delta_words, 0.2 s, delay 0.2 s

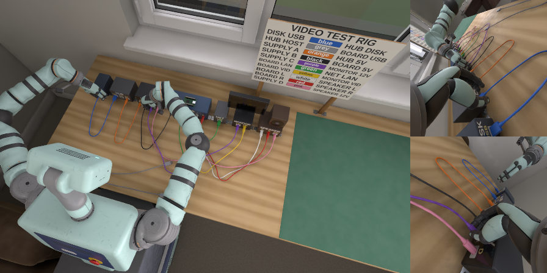R -277 998 560, 1 100 4, -97 0 23, 6, tips 13 29 104, 21 47 105, 6 47 105. L -508 942 589, 2 100 6, -96 0 26, 20, tips 13 -23 104, 20 -56 105, 5 -56 105. Base. Camera 1792, -1 93 38, 100 1 0

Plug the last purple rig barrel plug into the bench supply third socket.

R right 1 up 1 away 6 tipaway 0 close 6t502518493i498490496m499490495 L right 0 open 1t500500500i500500500m500500500 B500500500
